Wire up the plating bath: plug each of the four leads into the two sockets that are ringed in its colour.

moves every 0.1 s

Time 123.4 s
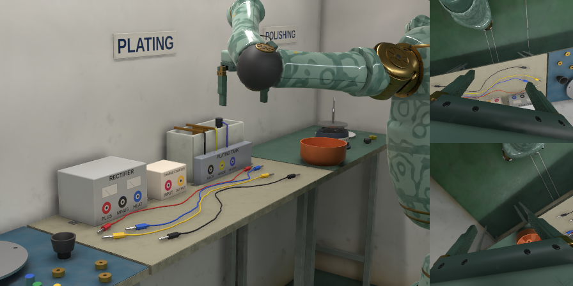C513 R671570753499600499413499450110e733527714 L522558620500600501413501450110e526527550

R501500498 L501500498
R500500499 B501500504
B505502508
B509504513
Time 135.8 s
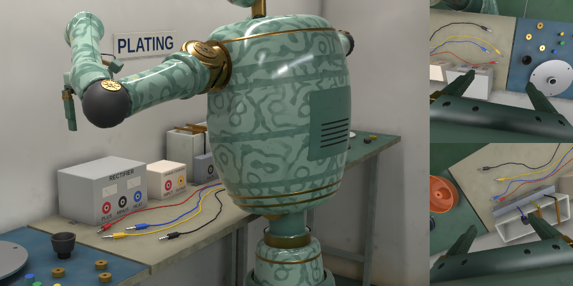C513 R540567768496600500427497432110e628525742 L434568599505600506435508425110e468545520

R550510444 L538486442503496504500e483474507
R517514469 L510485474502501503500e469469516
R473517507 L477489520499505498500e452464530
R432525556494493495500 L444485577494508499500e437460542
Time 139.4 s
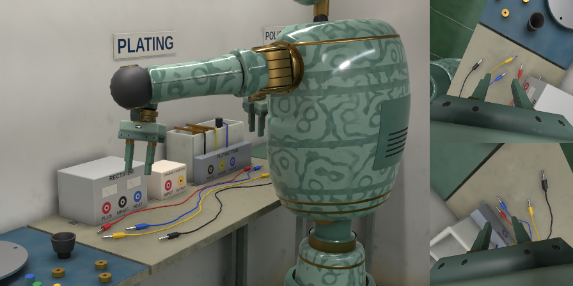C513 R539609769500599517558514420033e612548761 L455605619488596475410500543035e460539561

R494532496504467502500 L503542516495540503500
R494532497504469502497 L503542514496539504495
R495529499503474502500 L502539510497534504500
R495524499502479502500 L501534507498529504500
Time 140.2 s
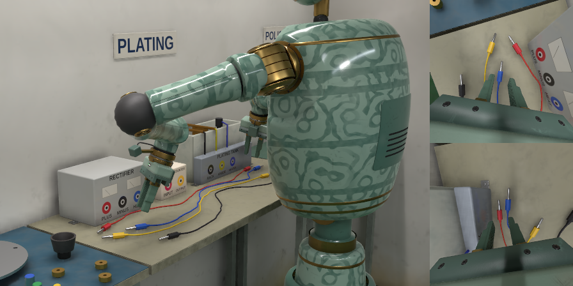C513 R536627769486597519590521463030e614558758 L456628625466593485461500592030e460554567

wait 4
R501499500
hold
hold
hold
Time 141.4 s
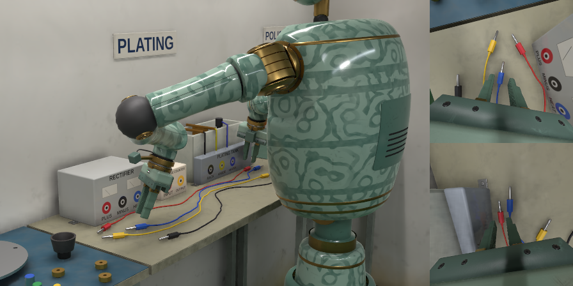C513 R533634770486597518588521457022e612561757 L456634625467593483456500590030e461556568

R494521503 L500521499
R497515502 L501517499500499500500
R498510501 L501512499
R498507500 L500507500
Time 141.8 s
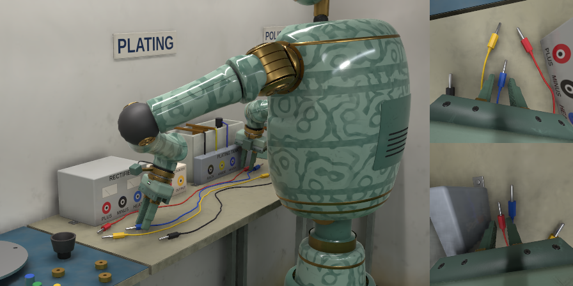C513 R532640771486597518587521455022e609564756 L456641624467593482454501589030e462560570

R500504500 L500503500
hold
hold
hold
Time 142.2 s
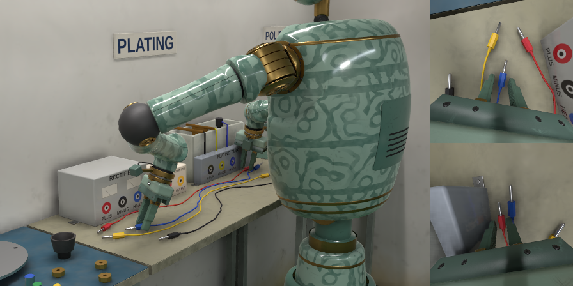C513 R532640771486597518587521455022e608565755 L456641624467593482454500589030e462561570

hold
hold
hold
hold
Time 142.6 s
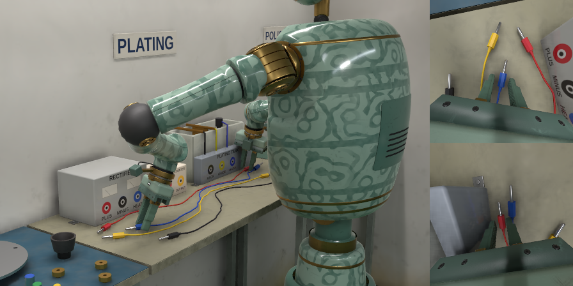C513 R532640771486597518587521455022e608565755 L456641624467593483454500589030e462561570

R500503500500500500478 L500501500500500500470
hold
hold
hold
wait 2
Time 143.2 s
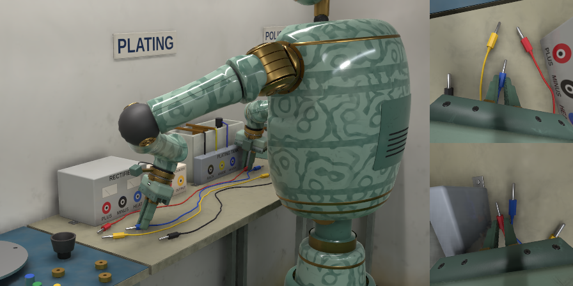C513 R532640771486597518587521455012e608565755 L456641625466593483454500589013e462561570

R503497498500498500500 L500497499500501499500
R506490495501495500500 L500491500500503500500
R508479489501490499500 L501482502500506500500
R506472482501487498500 L502477503501509500500
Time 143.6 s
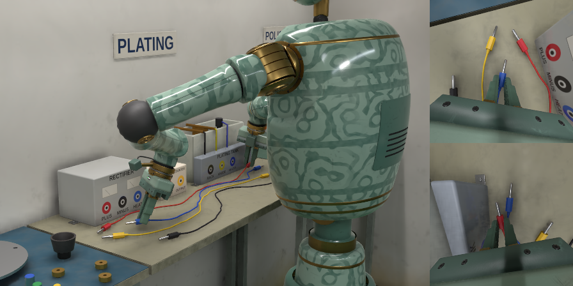C513 R534634767484597517591521465013e612562756 L456636625466593485460500592013e461559568

R495475471502485498500 L502477506501511500500
R484481462502484498500 L502478509501513501500
R477486457502484499500 L503481511501514501500
R476487456502484499500 L504484513501514500500
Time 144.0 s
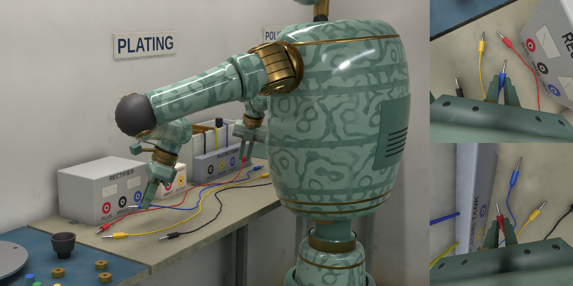C513 R527627751483597517597520488013e608561757 L457627629463593494479498598013e461555566

R475488456502484499500 L505487513501513500500
R475488456502485499500 L505488514502513500500
R475490456503485499500 L504490514502514500500
R475491455503484499500 L505492513501514500500
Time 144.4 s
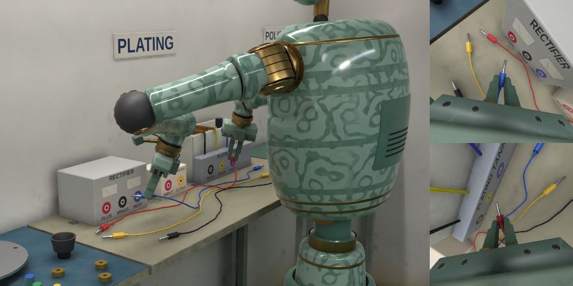C513 R516622732480597516598518512013e595563755 L459622635462593504499496600013e460553566

R475493454502483500500 L506494513501513500500
R475495455502483500500 L506496513502513500500
R475498454503483500500 L506498512502514500500
R475499454503483501500 L506500511501514499500
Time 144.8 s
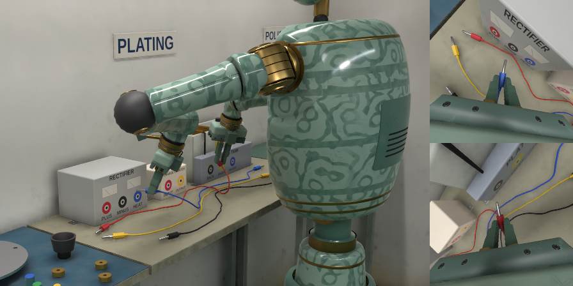C513 R505620713477596515592516537013e579565749 L461621641464592513519494598013e460553567

R476501454503483501500 L507503511501514499500e499499502
R476503454502482501500 L507505512502514500500
R476505455502482501500 L506506512502513500500
R477505455503483501500 L505508511501513499500
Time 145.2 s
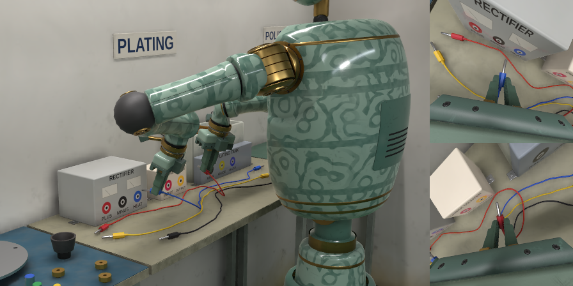C513 R495622693472595512579515560013e564568739 L464623646468592522538492592013e460554568

R478508459503483502500 L504511510501514499500
R478512465502483502500 L501514510501513499500
R480516474502484502500 L497516511501511499500
R481518484502486502500 L494515511501508499500
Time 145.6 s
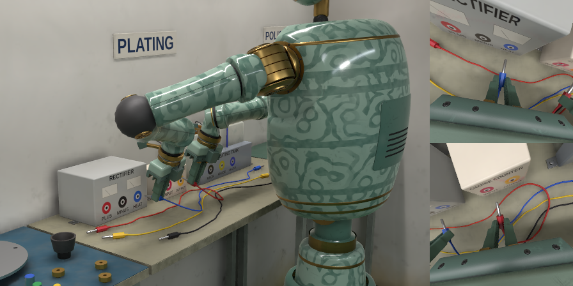C513 R486628679468594509561514578013e555571727 L463630650474592528554490583013e460556569

R483515494501491501500 L492510508501504500500
R487509502500496501500 L493505506501502500500
R493504504 L496502504
L499500501
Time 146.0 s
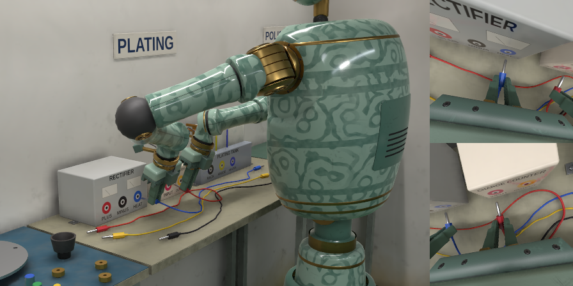C513 R481631679467594507556514581013e553573724 L461632653475592530557489582013e460557571

R500499500500500500500
hold
hold
hold
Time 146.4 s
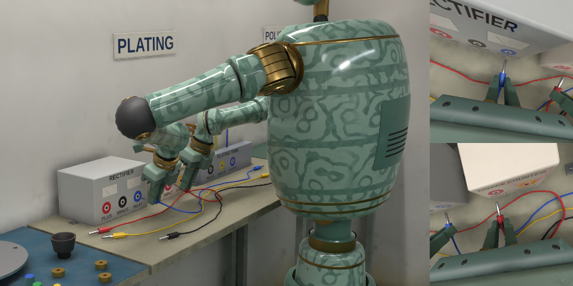C513 R481631679467594507556514581013e553573724 L461632653475592530557489582013e460557570

hold
hold
hold
hold
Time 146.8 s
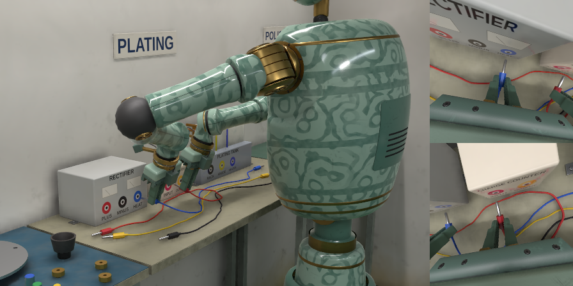C513 R481631679467594507556514581013e553573724 L461632653475592530557489582013e460557570

hold
hold
hold
hold
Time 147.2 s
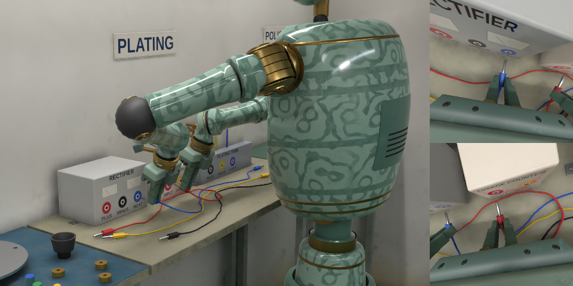C513 R481631679467594507556514581013e553573724 L461632653475592530557489582013e460557570

hold
R498500502497499495500 L497499503
R496500505494498491500 L493499506
R494499506492498489500 L492499506
